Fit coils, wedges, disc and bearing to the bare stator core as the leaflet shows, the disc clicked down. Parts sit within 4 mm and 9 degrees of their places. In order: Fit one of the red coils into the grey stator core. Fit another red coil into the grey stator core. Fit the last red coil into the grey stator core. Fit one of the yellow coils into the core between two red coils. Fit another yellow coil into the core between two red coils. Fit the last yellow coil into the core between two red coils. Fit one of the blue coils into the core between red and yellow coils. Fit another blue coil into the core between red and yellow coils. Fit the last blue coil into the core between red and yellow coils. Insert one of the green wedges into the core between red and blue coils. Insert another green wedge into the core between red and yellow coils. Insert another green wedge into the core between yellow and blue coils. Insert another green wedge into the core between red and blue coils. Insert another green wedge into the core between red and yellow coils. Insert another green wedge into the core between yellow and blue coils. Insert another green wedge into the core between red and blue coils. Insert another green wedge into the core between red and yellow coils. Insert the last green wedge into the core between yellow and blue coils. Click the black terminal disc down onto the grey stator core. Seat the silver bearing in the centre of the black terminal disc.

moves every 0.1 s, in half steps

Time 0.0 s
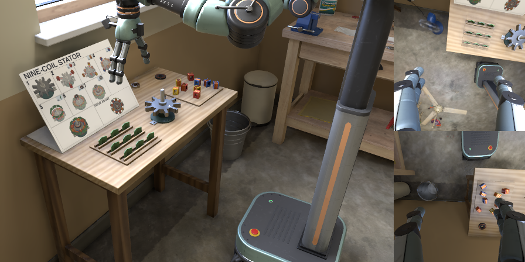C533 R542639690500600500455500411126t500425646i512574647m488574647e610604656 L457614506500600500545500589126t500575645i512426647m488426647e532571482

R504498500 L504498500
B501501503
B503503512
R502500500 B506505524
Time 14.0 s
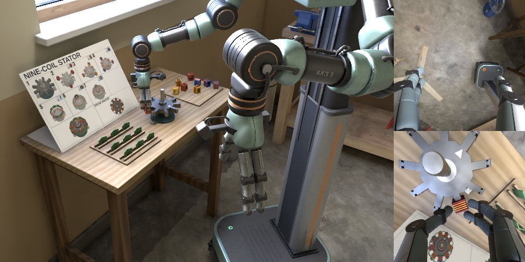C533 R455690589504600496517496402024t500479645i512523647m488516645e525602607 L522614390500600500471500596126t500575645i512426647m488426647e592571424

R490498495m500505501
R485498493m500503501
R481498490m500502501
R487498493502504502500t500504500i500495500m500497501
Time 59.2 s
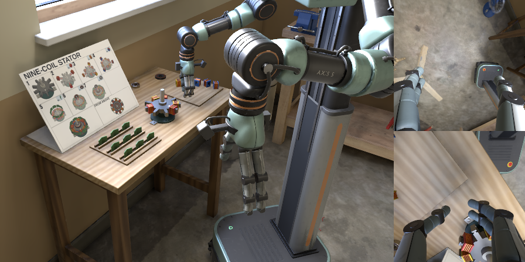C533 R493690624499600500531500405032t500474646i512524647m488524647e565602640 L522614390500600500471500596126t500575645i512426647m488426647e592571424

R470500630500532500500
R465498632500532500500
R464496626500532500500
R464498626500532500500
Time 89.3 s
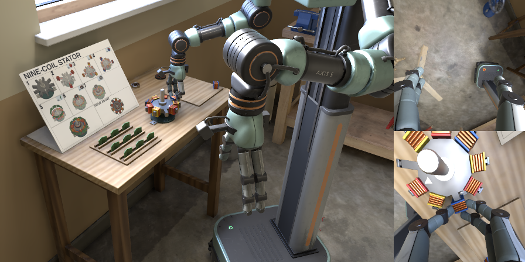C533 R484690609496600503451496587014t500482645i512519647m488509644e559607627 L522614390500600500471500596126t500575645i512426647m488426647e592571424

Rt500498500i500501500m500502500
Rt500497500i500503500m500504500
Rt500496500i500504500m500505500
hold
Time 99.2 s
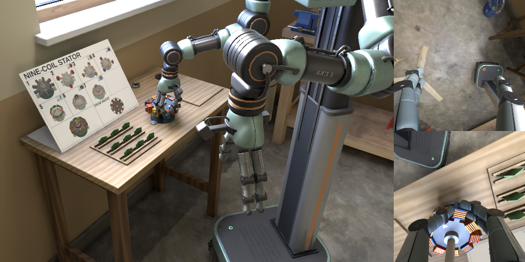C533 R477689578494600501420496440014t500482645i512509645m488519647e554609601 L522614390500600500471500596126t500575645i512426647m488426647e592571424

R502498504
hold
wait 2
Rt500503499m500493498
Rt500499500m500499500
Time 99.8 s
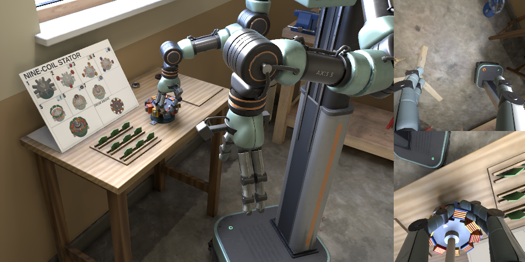C533 R477689579494600502420496440015t500482645i512509645m488519647e554609601 L522614390500600500471500596126t500575645i512426647m488426647e592571424

Rt500498500i500502500m500502500
Rt500498500i500503500m500503500
Rt500497500i500505500m500504500
hold
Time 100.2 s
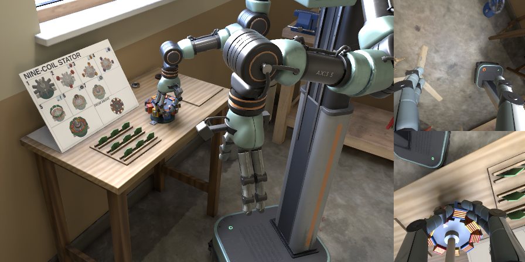C533 R477689579494600502420496440021t500479645i512512645m488522647e554609601 L522614390500600500471500596126t500575645i512426647m488426647e592571424

Ri500507501m500501500
Ri500507501m500499499
R502500498i500506501
R505500492i500504501
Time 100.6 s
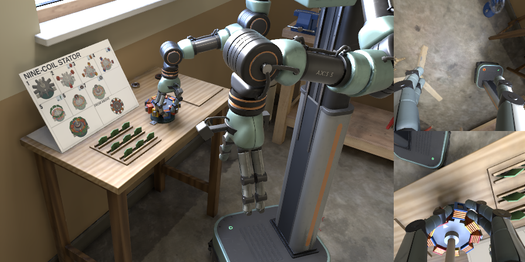C533 R477690578494600501420496440026t500478645i512519645m488522647e554609601 L522614390500600500471500596126t500575645i512426647m488426647e592571424

R507500487
R508498481498500500500i500502501
R505500482498498498500t500505500i500497501m500495500
R503500490498496494500
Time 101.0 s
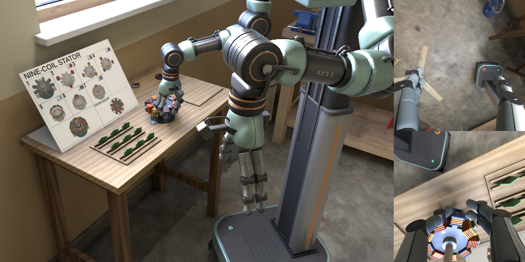C533 R478690574495600501420497440023t500480645i512520647m488520646e554609598 L522614390500600500471500596126t500575645i512426647m488426647e592571424

R498500500498494494500t500505500i500495500
R498500504496494494500t500501500i500499500m500499500
R500500504498496496500t500504499i500497499m500497499
R500500506t500501500i500498500m500497500
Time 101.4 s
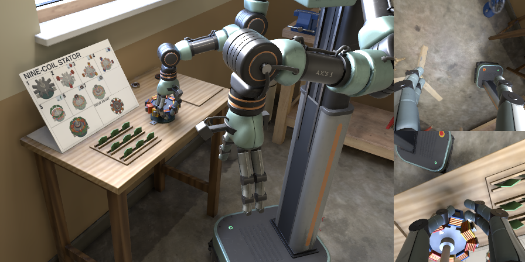C533 R478690574499600500422499437016t500484645i512516646m488517646e551609599 L522614390500600500471500596126t500575645i512426647m488426647e592571424

R499498512t500503499i500498499m500498499
R494498520t500505498i500495499m500496499
R494498522t500501500i500499500m500500501
R494500520t500503499i500497499m500498499
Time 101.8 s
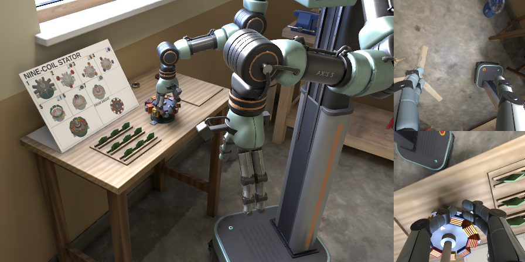C533 R477690577499600500422499437010t500487644i512513646m488514646e550609601 L522614390500600500471500596126t500575645i512426647m488426647e592571424

Rt500497502i500502501m500501501
Rt500497502
Rt500496502i500502501
Rt500496501
hold
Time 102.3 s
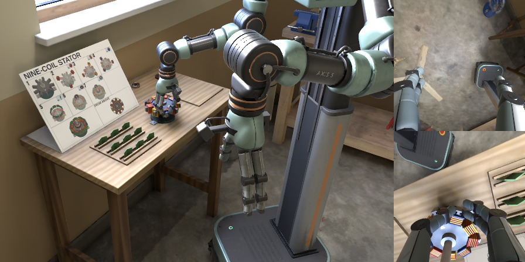C533 R477690578499600500422499437013t500485646i512515647m488515647e550609601 L522614390500600500471500596126t500575645i512426647m488426647e592571424

hold
R502498502
R504490500500508500500
R508474501500522500500
R512460501498546502500
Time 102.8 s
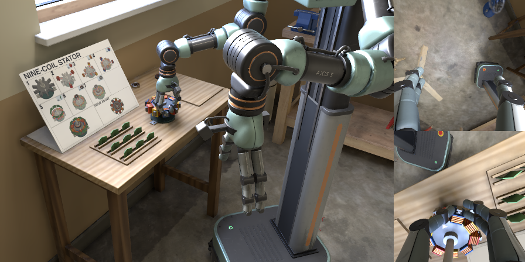C533 R477688578499600500418499442015t500482646i512515647m488515647e551609601 L522614390500600500471500596126t500575645i512426647m488426647e592571424

R516454501498574504500t500501500
R520464502498596504500t500503499i500499499m500499499
R520480502500606504500t500506498i500496499m500496499
R522492504502612504500t500502499i500499500m500499500
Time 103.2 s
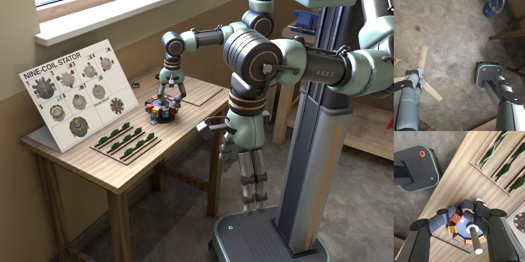C533 R480681578497600499400497492013t500484645i512514646m488514646e558610601 L522614390500600500471500596126t500575645i512426647m488426647e592571424

R522498504502612504500t500504499i500497500m500497500
R520500502502610504500t500500501i500500501m500499501
R518500503502598504500t500501500i500499500m500498500
R516498503502580502500t500499501m500500501
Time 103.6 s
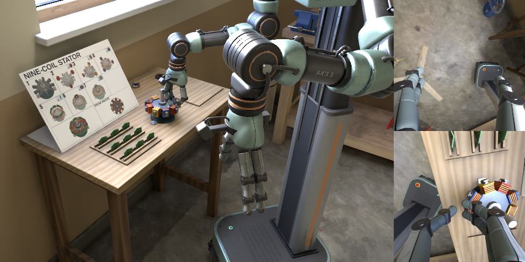C533 R485681578495600505428493570008t500487645i512512646m488512647e562609599 L522614390500600500471500596126t500575645i512426647m488426647e592571424

R510498503502552502500
R506500502502526502500
Rm500500499
Rm500500499
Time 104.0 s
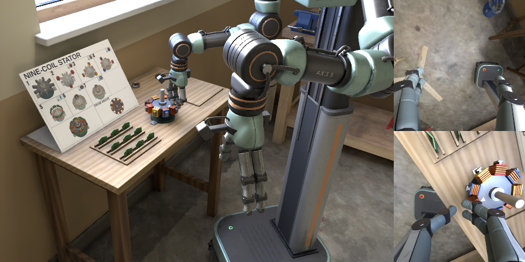C533 R486681578495600507448492585009t500486645i512512646m488512647e564609598 L522614390500600500471500596126t500575645i512426647m488426647e592571424

hold
hold
B501498504
B504493515
R500498502 B509486532
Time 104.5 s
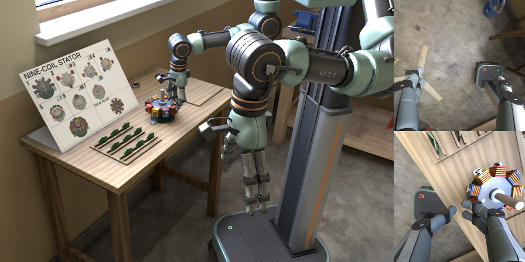C533 R485681577495600507446492584009t500486645i512512646m488512646e562609598 L524614389500600500470500595126t500575645i512426647m488426647e593571424

B515479548
B519474561
B521470569
B522469572
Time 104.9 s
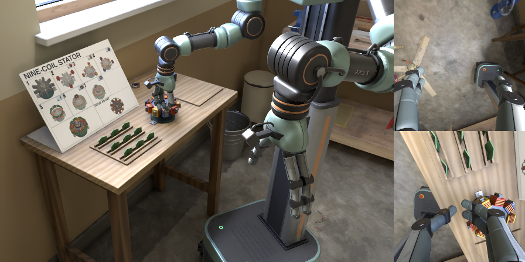C533 R472681566494600506433492574009t500486645i512512646m488512646e545609600 L541614388500600500454500589126t500575645i512426647m488426647e604571434

B522469571
B520472566
B516477555
B512483542
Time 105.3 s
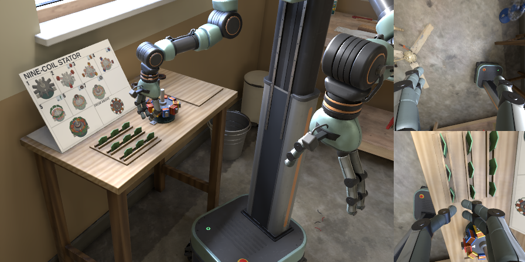C533 R460681552493600505420492560009t500486645i512512646m488512646e526609598 L562614390500600500438500579126t500575645i512426647m488426647e616571446

B507490524
hold
hold
hold
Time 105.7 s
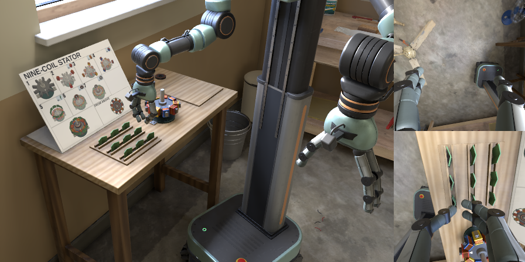C533 R458681548493600504418492557009t500486645i512512646m488512646e522609597 L567614390500600500435500576126t500575645i512426647m488426647e618571449

hold
hold
hold
hold
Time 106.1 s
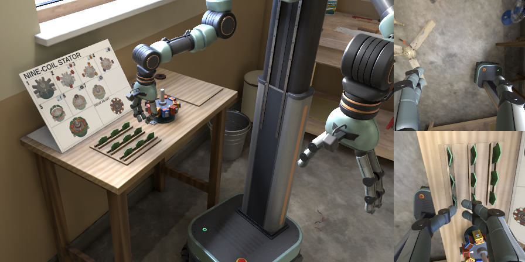C533 R459681548493600504418492557009t500486645i512512646m488512646e522609597 L567614390500600500435500576126t500575645i512426647m488426647e618571449

hold
hold
hold
R493508509
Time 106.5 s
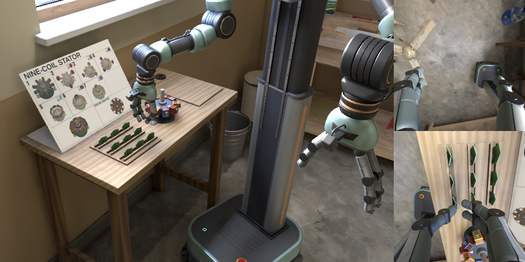C533 R459680548493600504418492557009t500486645i512512646m488512646e522609597 L567614390500600500435500576126t500575645i512426647m488426647e618571449

R482518521
R467536537500498498500
R460548549498496498500
R464542543
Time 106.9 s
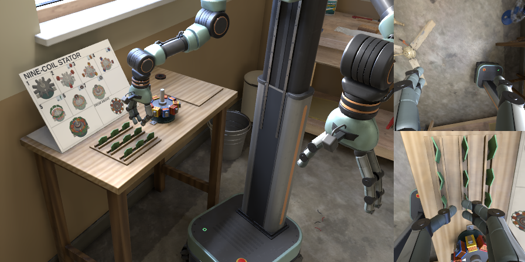C533 R453688554494600504417493556009t500486645i512512646m488512646e515610602 L567614390500600500435500576126t500575645i512426647m488426647e618571449

R480524528
R493508513500500500500
hold
R502498500
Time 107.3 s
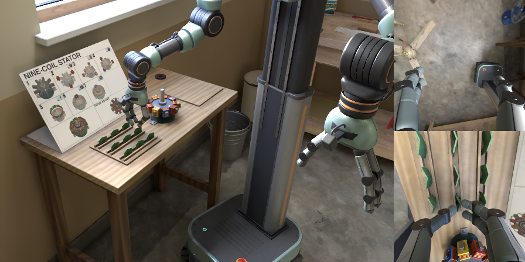C533 R450691558494600504417493555009t500486645i512512646m488512646e512610605 L567614390500600500435500576126t500575645i512426647m488426647e618571449

hold
hold
hold
R500508502
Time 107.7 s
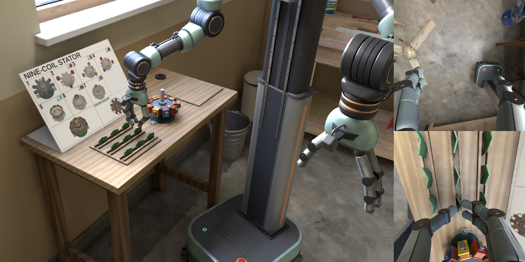C533 R450691558494600504417493555009t500486645i512512646m488512646e512610605 L567614390500600500435500576126t500575645i512426647m488426647e618571449

R500516502
R500528502500498500500
R498532502t500504500i500497500m500497500
R500524502t500505500i500496500m500496500
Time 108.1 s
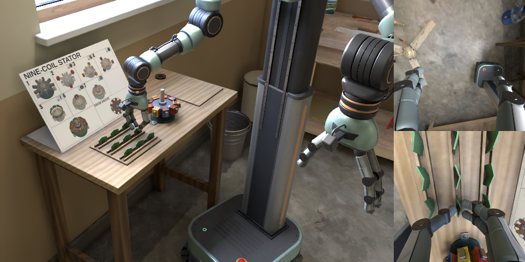C533 R450696558494600504417493555008t500487646i512511646m488512646e510610603 L567614390500600500435500576126t500575645i512426647m488426647e618571449

R500510504t500505500m500496500
Rt500505500i500496500m500496500
Rt500504500i500496500m500496500
Rt500501500i500501500m500499500
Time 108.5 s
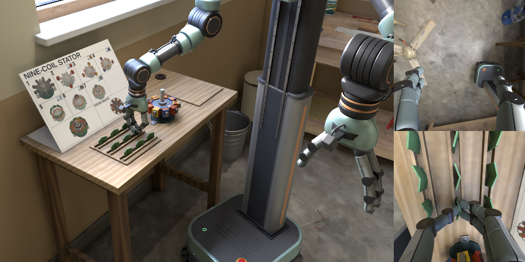C533 R450698558494600504417493555000t500492646i512507647m488508647e510610603 L567614390500600500435500576126t500575645i512426647m488426647e618571449

R500496502t500505497i500497498m500496498
R500484502t500511494i500492496m500493496
R500470504t500514492i500489495m500490495
R499462514498506500500
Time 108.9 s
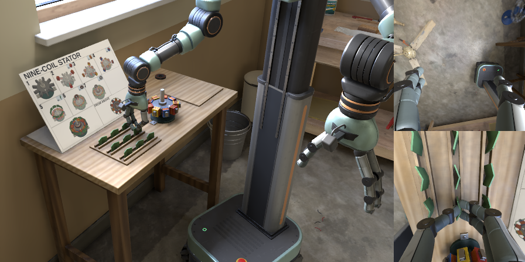C533 R450696558494600504417493555000t500494645i512507646m488506646e511610604 L567614390500600500435500576126t500575645i512426647m488426647e618571449

R496456530500516500500
R491440567500536500500t500512494i500489495
R490428604500556500500
R500438626500570500500
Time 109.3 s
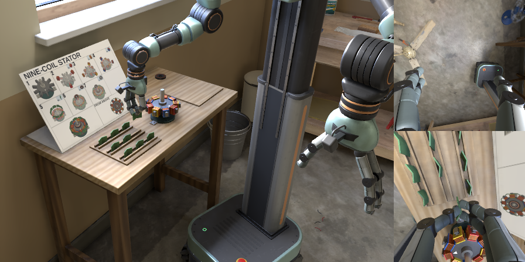C533 R449685567495600505427493568000t500494644i512507646m488506645e511608618 L567614390500600501435500576126t500575645i512426647m488426647e618571449

R516456630500578500500
R536478623500582500500
R555492617500584500500
R578500605500582498500
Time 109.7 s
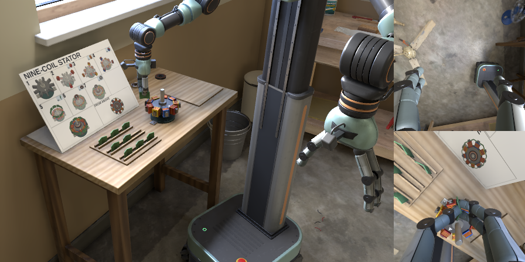C533 R455677595498600507482493598000t500494644i512506646m488506645e510597646 L567614390500600500435500576126t500575645i512426647m488426647e618571449

R593504592500580500500
R596510574500572500500
R586516553500556500500
R556516531500534500500
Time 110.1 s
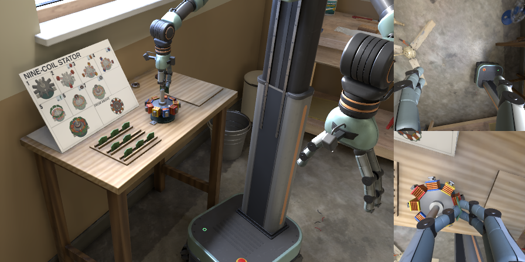C533 R474679610502600507531493595000t500494644i512506646m488506645e518585661 L567614390500600500435500576126t500575645i512426647m488426647e618571449

R525514514500516498500
R507514507
R500512502
R500508502
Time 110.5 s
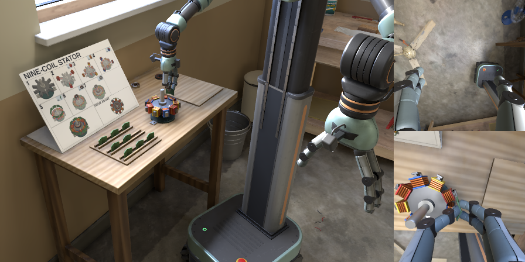C533 R477682612503600507537493592000t500494644i512506646m488506645e521585661 L567614390500600500435500576126t500575645i512426647m488426647e617571449

R500504502
hold
R502498502500500502500
hold
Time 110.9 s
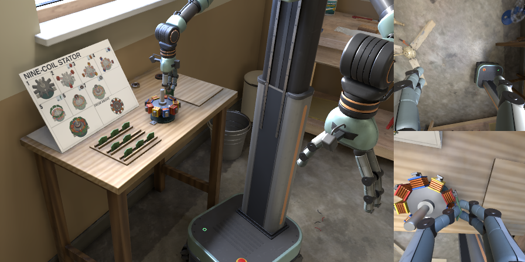C533 R477683612503600507537493593000t500494644i512506646m488506645e521585661 L567614390500600500435500576126t500575645i512426647m488426647e617571449

hold
R500500502
hold
hold
R500500500500494496500
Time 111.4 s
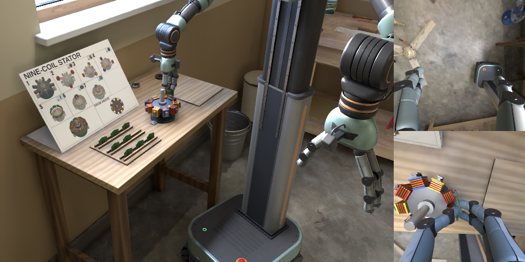C533 R477683612502600507537493593000t500494644i512506646m488506645e521585661 L567614390500600500435500576126t500575645i512426647m488426647e617571449

R498500500500490494500
R498504500500490494500
R498506500500494496500
R500510500
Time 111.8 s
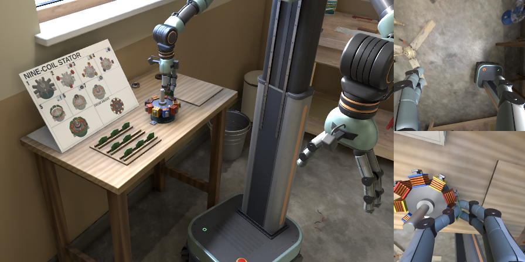C533 R477684612506600507531491595000t500494644i512506646m488506645e520587659 L567614390500600500435500576126t500575645i512426647m488426647e617571449

R502510502
R502512502
R502512502
R500512502
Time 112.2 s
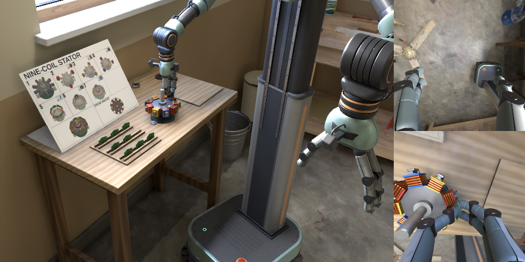C533 R477686612506600508531491595000t500494644i512506646m488506645e521588657 L567614390500600500435500576126t500575645i512426647m488426647e617571449

R500508502
R500506502
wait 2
R502500502
hold
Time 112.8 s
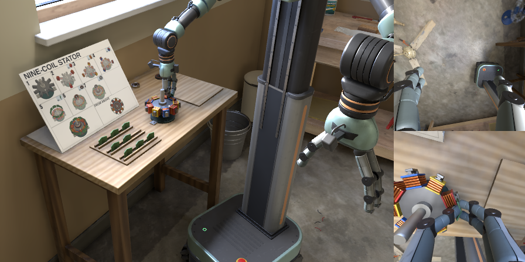C533 R477688612506600508531491595000t500494644i512506646m488506645e521589657 L567614390500600500435500576126t500575645i512426647m488426647e617571449

hold
Rt500509496i500491496m500493497
Rt500503499i500497499m500498499
R502494504t500499500i500501500m500501500
R502488504t500498500i500502500m500502500
R498476504500498500500t500497500i500503500m500503500
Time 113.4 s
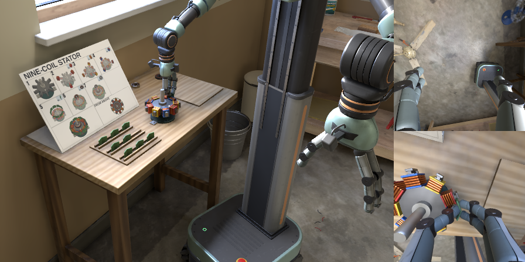C533 R477687612506600508531491595000t500492645i512508646m488508646e521589657 L567614390500600500435500576126t500575645i512426647m488426647e617571449

R490466501498496500500i500503500
R464466495498482500500m500502500
R437474483500466500500t500497500
R418484451500446502500i500501500m500502500
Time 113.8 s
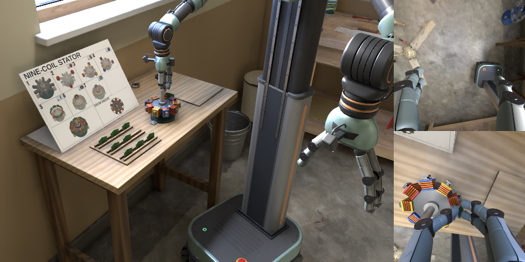C533 R470680610505600508519492598003t500490645i512511646m488510646e514587659 L567614390500600500435500576126t500575645i512426647m488426647e617571449

R416492421500432502500m500502501
R422496401498424502500t500498501
R424500392498420502500i500501501
R433512388498420502500
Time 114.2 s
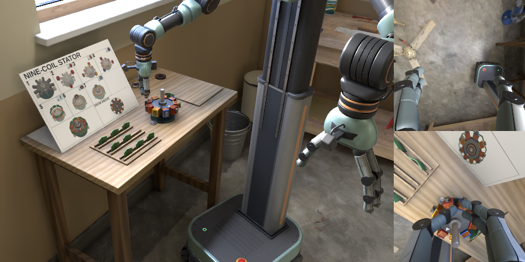C533 R453680592499600508468493594007t500487646i512511646m488512647e509601640 L567614390500600500435500576126t500575645i512426647m488426647e617571449

R437526389498422502500
R442542397498428502500
R449550412498436502500
R467540441498456502500
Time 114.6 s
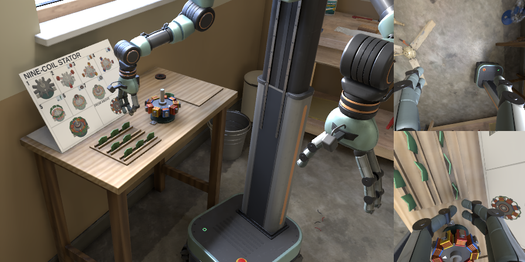C533 R440688569496600505425493566008t500487646i512512647m488512647e503608614 L567614390500600500435500576126t500575645i512426647m488426647e618571449

R482522471498476502500
R495508492
hold
R500498504500500500500
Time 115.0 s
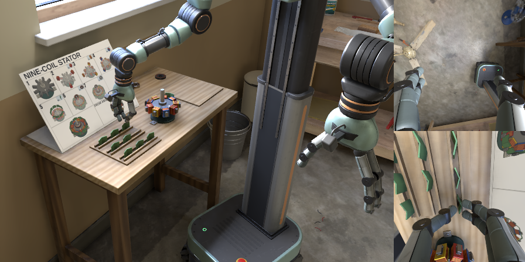C533 R438691565495600504419493558008t500487646i512512647m488512647e501608609 L567614390500600500435500576126t500575645i512426647m488426647e618571449

hold
hold
hold
hold
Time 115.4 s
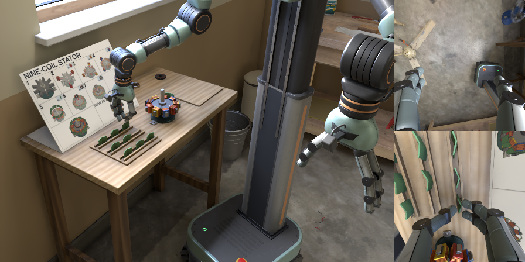C533 R437691565495600504418493558008t500487646i512512647m488512647e501608609 L567614390500600500435500576126t500575645i512426647m488426647e618571449

R502498502
R502500502
R502508504500498500500
R500516506500496500500
